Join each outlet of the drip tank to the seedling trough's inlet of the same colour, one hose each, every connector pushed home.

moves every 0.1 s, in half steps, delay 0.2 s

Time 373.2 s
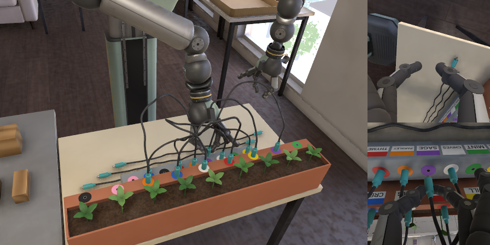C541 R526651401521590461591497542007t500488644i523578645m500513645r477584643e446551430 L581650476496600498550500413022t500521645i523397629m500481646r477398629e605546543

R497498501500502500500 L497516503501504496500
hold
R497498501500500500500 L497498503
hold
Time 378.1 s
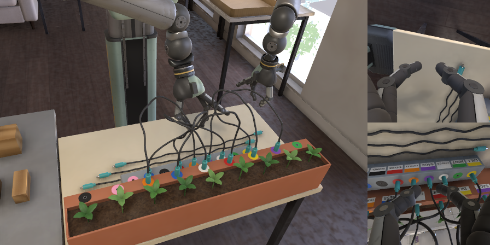C541 R516641420528588462590489542023t500479645i523602629m500519647r477599632e434545426 L581657476500600501546500411022t500521645i523397629m500481646r477398629e604550536

R491494520
hold
hold
hold
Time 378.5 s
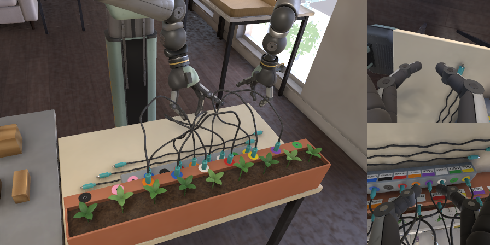C541 R513639427528588462590489541023t500479645i523602629m500519647r477599632e434543426 L581657476500600501546500411022t500521645i523397629m500481646r477398629e604550536

hold
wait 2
Lt500504501m500496501
Lt500518505m500482505
Lt500536505m500463504
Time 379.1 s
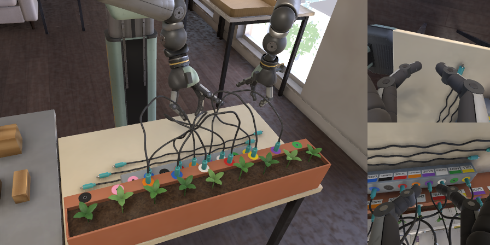C541 R513639427528588462590490541023t500479645i523602629m500519647r477599632e434543426 L581657476500600501546500411022t500521645i523397629m500481646r477398629e604550536

Lt500548500m500453500
Lt500540497m500461496
hold
Lt500514496
